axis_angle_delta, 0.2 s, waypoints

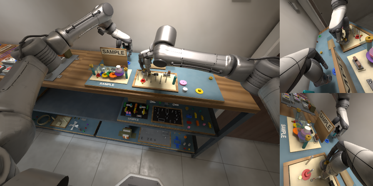R 655 71 911, -1 0 -100, 78 63 -1, 4, tips 18 37 122, 18 68 123, 7 47 72, -11 44 64. L 771 206 933, 0 0 -100, -26 97 0, 12, tips 15 -31 134, 16 -71 135, 7 -47 80, -11 -43 71. Base. Camera 136 14 1297, 67 11 -74, 16 -99 0

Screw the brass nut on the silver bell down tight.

right position: 0.0 0.1 0.1; rotation: 0.02 -0.02 -1.00 12.1; gripper: 0.4; thumb: 0.0 -0.1 0.0; index: 0.0 -0.1 -0.1; middle: 0.0 0.0 0.1; ring: 0.0 0.0 0.1
left position: 0.0 0.1 0.0; gripper: 1.2; thumb: 0.0 0.0 0.0; index: 0.0 0.0 0.0; middle: 0.0 0.0 0.0; ring: 0.0 0.0 0.0
base: 0.0 0.0 0.0
